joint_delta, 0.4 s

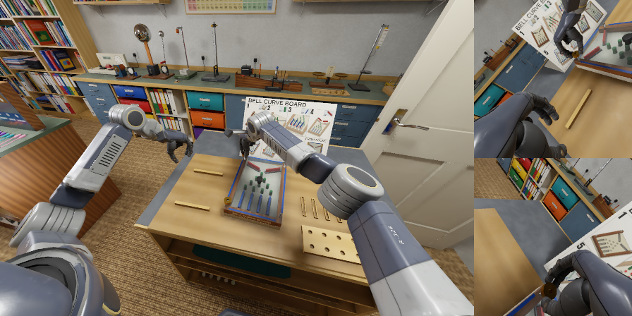R joints -12 85 -75 29 63 -58 19, 692 105 98, 0 0 -100, 91 41 0, 20, tips 15 28 124, 24 63 125, 7 62 125, -10 42 56, -22 41 51. L joints 61 71 -57 85 73 -83 -12, 553 331 151, 0 0 -100, -90 43 0, 39, tips 15 -20 125, 24 -74 125, 6 -73 125, -10 -41 66, -21 -40 59. Torso joints 553. Base. Camera 118 19 563, 74 16 -65, 21 -98 0

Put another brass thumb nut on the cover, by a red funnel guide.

R505498507502507502496486t502515496i499492498m500493497r500500500l501500500 L500500500500500500500499t500500500i500500500r500500500l499500499 B500500500
